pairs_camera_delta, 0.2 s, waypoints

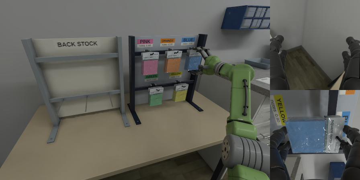R 338 -167 731, -33 -42 85, 0 -90 -45, 112, tips 18 -64 147, 18 65 147, -18 64 147, -18 -63 147. L -609 56 196, -87 -2 49, 41 -59 70, 126, tips 18 74 147, 18 -74 147, -18 -74 147, -18 74 147. Base. Head -5 27. Camera 511, 0 -89 -46

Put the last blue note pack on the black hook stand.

R: position x=+0 y=+0 z=+2 rotation rx=+0.0 ry=+0.1 rz=+0.0 grip=-5 thumb thumb_x=+0 thumb_y=-1 thumb_z=+0 index index_x=+0 index_y=+0 index_z=+1 middle middle_x=+0 middle_y=+0 middle_z=+1 ring ring_x=+0 ring_y=+0 ring_z=+1 | L: position x=+0 y=+0 z=+0 | base forward=+0 left=+0 turn_left=+0.0 | head pan=-0.1 tilt=+0.1
